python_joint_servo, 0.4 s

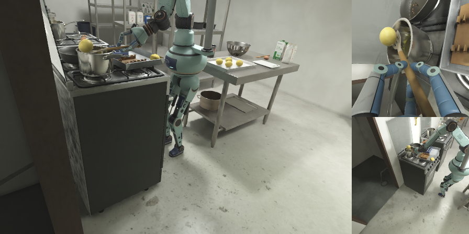R joints -38 36 98 -87 47 -50, 599 253 1053, 77 -29 -57, -50 28 -82, 9, tips 0 -16 146, 5 5 146, -13 9 146. Torso joints 312. Base. Camera 1078 1317 1314, -56 -67 -49, -80 60 10
arm.servo_j([-0.667, 0.622, 1.710, -1.510, 0.823, -0.866])
arm.gripper.move(0.009)
arm.move_thumb(0.000, -0.016, 0.146)
arm.move_index(0.005, 0.005, 0.146)
arm.move_middle(-0.013, 0.009, 0.146)
torso.move(0.312)
base.move(0.000, 0.000, 0.000)

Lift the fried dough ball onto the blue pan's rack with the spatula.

arm.servo_j([-0.705, 0.658, 1.755, -1.679, 0.944, -0.690])
arm.gripper.move(0.000)
arm.move_thumb(0.001, 0.001, 0.136)
arm.move_index(-0.015, -0.006, 0.132)
arm.move_middle(0.012, -0.010, 0.126)
